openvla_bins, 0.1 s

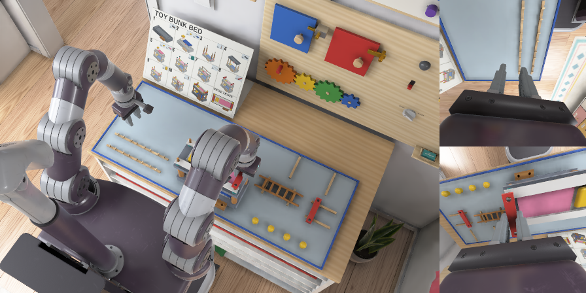R 69 86 1364, 0 43 90, -88 -43 20, 19. L -304 -99 1511, 0 43 90, -62 71 -34, 30. Base. Camera 2188, -1 -43 -90

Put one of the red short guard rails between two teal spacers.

128 130 131 129 129 126 23 128 128 128 128 128 128 80 128 128 128
